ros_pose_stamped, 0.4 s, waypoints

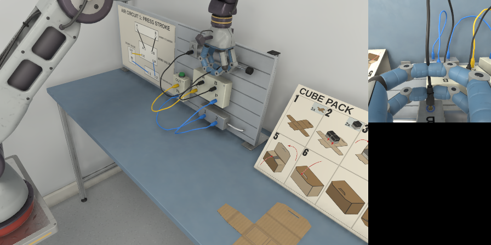R 963 -119 270, 0 -1 -100, 2 100 -1, 0, tips 18 -5 129, 18 3 129, -18 11 129, -18 -10 127. Base. Camera 333 -640 635, 57 59 -57, 74 -67 5
pose: {position: {x: 0.9632, y: -0.1187, z: 0.2696}, orientation: {x: -0.009, y: -1.000, z: 0.006, w: 0.001}}
gripper: {position: 0.0000}
thumb: {thumb_x: 0.0183, thumb_y: -0.0054, thumb_z: 0.1289}
index: {index_x: 0.0184, index_y: 0.0035, index_z: 0.1289}
middle: {middle_x: -0.0184, middle_y: 0.0108, middle_z: 0.1290}
ring: {ring_x: -0.0184, ring_y: -0.0104, ring_z: 0.1267}
base: {forward: 0.0000, left: 0.0000, turn_left: 0.000}

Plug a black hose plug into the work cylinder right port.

pose: {position: {x: 0.9793, y: -0.1192, z: 0.2693}, orientation: {x: -0.008, y: -1.000, z: 0.006, w: 0.000}}
thumb: {thumb_x: 0.0184, thumb_y: 0.0144, thumb_z: 0.1122}
index: {index_x: 0.0184, index_y: -0.0261, index_z: 0.1011}
middle: {middle_x: -0.0184, middle_y: -0.0191, middle_z: 0.1039}
ring: {ring_x: -0.0184, ring_y: 0.0176, ring_z: 0.1066}
base: {forward: -0.0001, left: 0.0000, turn_left: 0.000}
